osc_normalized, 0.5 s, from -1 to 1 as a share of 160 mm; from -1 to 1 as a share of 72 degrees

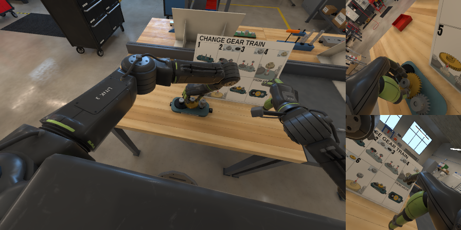R 475 -267 178, 51 -3 -86, 86 -6 51, 96, tips 15 -12 123, 23 106 124, 6 106 125, -10 40 66, -21 39 60. L 502 -2 77, 0 0 -100, -17 -99 0, 23, tips 14 -28 124, 21 -67 126, 3 -65 125, -12 -61 122, -27 -62 110. Base. Head 12 58. Camera 91 11 568, 52 11 -85, 21 -98 0

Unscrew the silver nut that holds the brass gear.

[0.000, 0.002, 0.001, 0.000, 0.000, 0.000, -1.00, 0.000, 0.000, 0.000, 0.000, 0.000, 0.000, 0.000, 0.000, 0.000, 0.000, 0.000, 0.000, 0.000, 0.000, 0.000, 0.001, 0.002, 0.001, 0.001, -0.001, -0.785, 0.29, 0.003, 0.014, 0.000, 0.000, -0.015, 0.000, 0.006, -0.022, 0.001, 0.000, -0.049, 0.000, 0.000, -0.052, 0.000, 0.000, 0.000, 0.000, 0.000, 0.000]
